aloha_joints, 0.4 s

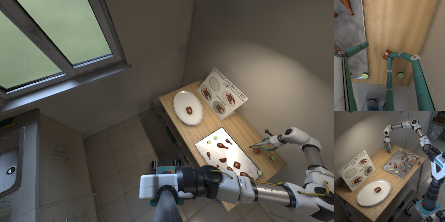R joints 53 110 -79 73 -69 70 -132, 234 -767 82, 0 1 -100, 4 -100 -1, 49, tips 0 -76 200, 7 4 199, -7 4 199. Torso joints 378. Base. Camera 59 -16 1036, 49 -1 -87, -4 -100 -1
[0.923, 1.928, -1.373, 1.276, -1.212, 1.226, -2.299, 0.28, 0.000, -0.076, 0.200, 0.007, 0.004, 0.199, -0.007, 0.004, 0.199, 0.378, 0.000, 0.000, 0.000]

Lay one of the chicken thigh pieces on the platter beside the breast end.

[0.931, 1.907, -1.462, 1.161, -1.150, 1.184, -2.411, 0.28, 0.000, -0.076, 0.200, 0.008, 0.004, 0.199, -0.007, 0.004, 0.199, 0.378, 0.000, 0.000, 0.000]
